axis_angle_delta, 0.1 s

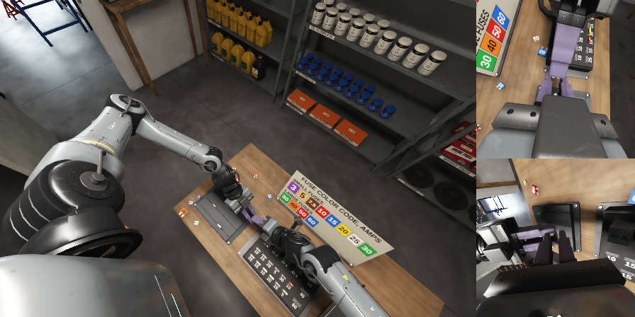R 338 142 126, -13 69 -71, 14 -70 -70, 17. L 332 168 113, 14 -69 -71, -98 -20 0, 18. Base. Camera 196 55 893, 26 40 -88, 84 -55 0

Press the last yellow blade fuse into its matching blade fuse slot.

right position: 0.0 0.0 -0.1
left position: 0.0 0.0 0.0; gripper: 0.9
base: 0.0 0.0 0.0
